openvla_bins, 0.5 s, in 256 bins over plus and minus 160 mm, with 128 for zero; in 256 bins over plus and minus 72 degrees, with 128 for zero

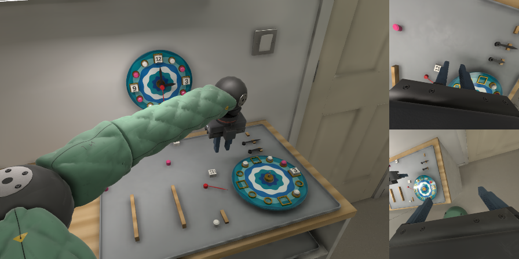R 543 -148 609, -24 61 75, 94 -4 34, 110. L 87 56 800, -3 72 69, 96 -17 22, 25. Camera 583, -2 -82 -57

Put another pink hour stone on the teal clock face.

127 128 128 128 128 128 255 35 135 137 116 130 125 59
